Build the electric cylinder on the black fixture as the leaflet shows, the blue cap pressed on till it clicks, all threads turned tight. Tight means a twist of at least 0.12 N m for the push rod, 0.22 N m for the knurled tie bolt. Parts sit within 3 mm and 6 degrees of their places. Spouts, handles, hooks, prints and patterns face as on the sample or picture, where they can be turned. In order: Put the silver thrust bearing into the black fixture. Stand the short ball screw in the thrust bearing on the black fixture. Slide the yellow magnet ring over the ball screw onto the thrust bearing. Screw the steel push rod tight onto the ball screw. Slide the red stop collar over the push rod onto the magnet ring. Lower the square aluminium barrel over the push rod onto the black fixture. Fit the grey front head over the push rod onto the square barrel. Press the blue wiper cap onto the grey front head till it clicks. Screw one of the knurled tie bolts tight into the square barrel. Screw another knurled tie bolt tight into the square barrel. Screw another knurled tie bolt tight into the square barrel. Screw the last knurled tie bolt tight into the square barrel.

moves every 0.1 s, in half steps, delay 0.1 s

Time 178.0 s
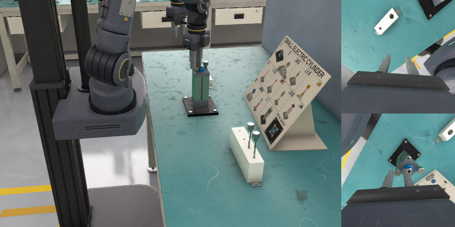C529 R520627567500600500553500585027e472521526 L506619639500600500438500422043e437522643

R498500499502388501500
R498498499502388501500
R498498499501390498500
R498500499501390498500
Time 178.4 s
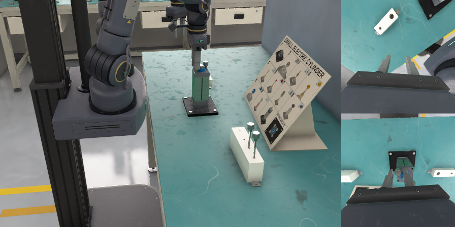C529 R520627566499600500472500596027e477522520 L506619639500600500438500422043e437522643

R498500499500390500500
R498498499500388500500
R498498499500388500500
R497498498500388500500e515506486
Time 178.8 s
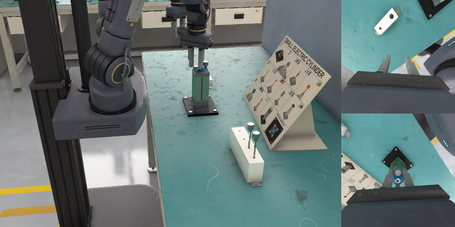C529 R520627566500600500416500554027e481523515 L506619639500600500438500422043e437522643

R498500499500388500500
R498500499501388498500
R498500499501388498500
R498498499500390500500
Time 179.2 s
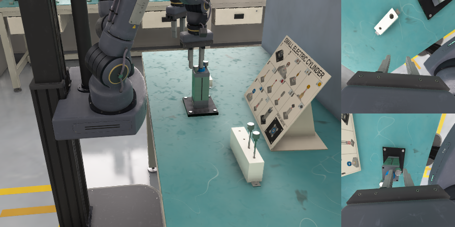C529 R520627567500600500404500474027e485525511 L506619639500600500438500422043e437522643

R498498499500390500500
R498498499500386500500
R497500498500388500500
R498500499500388500500
